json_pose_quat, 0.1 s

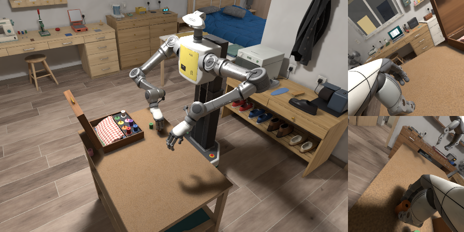R 463 158 34, 0 0 -100, 17 99 0, 23, tips 15 30 134, 25 68 136, 6 70 135, -11 63 131. L 564 498 193, 9 -6 -99, -99 -9 -9, 50, tips 13 -18 134, 25 -83 136, 7 -83 135, -11 -84 131. Base. Camera 1090 1250 1054, -46 -67 -59, -83 55 2
{"right": {"position": [0.463, 0.158, 0.034], "rotation": [0.002, 0.083, 0.997, -0.001], "gripper": 0.023, "thumb": [0.015, 0.030, 0.134], "index": [0.025, 0.068, 0.136], "middle": [0.006, 0.070, 0.135], "ring": [-0.011, 0.063, 0.131]}, "left": {"position": [0.564, 0.498, 0.193], "rotation": [0.008, -0.737, 0.673, -0.055], "gripper": 0.050, "thumb": [0.013, -0.018, 0.134], "index": [0.025, -0.083, 0.136], "middle": [0.007, -0.083, 0.135], "ring": [-0.011, -0.084, 0.131]}, "base": [0.000, 0.000, 0.000]}

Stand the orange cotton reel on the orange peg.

{"right": {"gripper": 0.008, "thumb": [0.016, 0.040, 0.132], "index": [0.024, 0.060, 0.134], "middle": [0.006, 0.065, 0.134]}, "left": {"index": [0.025, -0.083, 0.135], "middle": [0.007, -0.084, 0.136]}}
